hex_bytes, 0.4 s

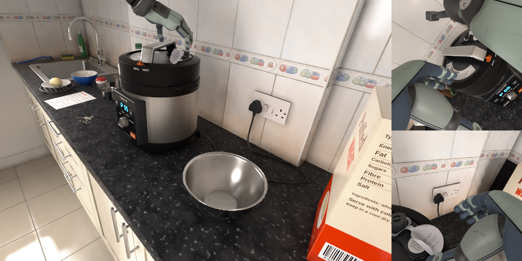R -55 96 677, 13 81 57, 97 0 -23, 70, tips 13 -1 104, 18 81 105, 3 81 105, -10 82 102. L -316 -6 601, 0 100 0, -73 0 -68, 81, tips 13 10 103, 18 -89 104, 3 -89 105, -11 -90 102. Camera 490, 3 50 86, 100 -5 0

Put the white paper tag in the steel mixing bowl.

83281798480080080050D80186D8008007B38088017A480080179C7FF800800800800800800000800800800800800800800800800800800800
